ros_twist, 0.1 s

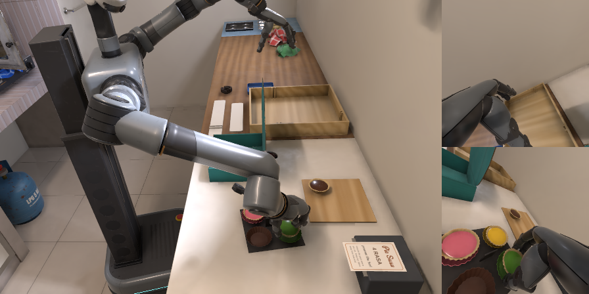R 461 -558 37, 2 2 -100, 90 43 3, 45, tips 17 14 124, 26 76 124, 6 76 125, -13 41 60. L 606 -24 336, 0 0 -100, -100 0 0, 96, tips 17 13 122, 29 -106 123, 6 -107 125, -18 -107 121. Base. Camera 226 -1103 712, 11 81 -57, 98 -19 -8

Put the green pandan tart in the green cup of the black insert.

right_twist: {linear: {x: 0.000, y: 0.003, z: -0.030}, angular: {x: 0.00, y: 0.00, z: 0.00}}
right_gripper: {position: 0.030}
right_thumb: {thumb_x: 0.000, thumb_y: -0.010, thumb_z: 0.000}
right_index: {index_x: 0.000, index_y: 0.000, index_z: 0.000}
right_middle: {middle_x: 0.000, middle_y: 0.008, middle_z: 0.009}
right_ring: {ring_x: -0.001, ring_y: 0.000, ring_z: 0.011}
left_twist: {linear: {x: 0.000, y: 0.000, z: 0.000}, angular: {x: 0.00, y: 0.00, z: 0.00}}
left_gripper: {position: 0.096}
left_thumb: {thumb_x: 0.000, thumb_y: 0.000, thumb_z: 0.000}
left_index: {index_x: 0.000, index_y: 0.000, index_z: 0.000}
left_middle: {middle_x: 0.000, middle_y: 0.000, middle_z: 0.000}
left_ring: {ring_x: 0.000, ring_y: 0.000, ring_z: 0.000}
cmd_vel: {linear: {x: 0.000, y: 0.000}, angular: {z: 0.00}}
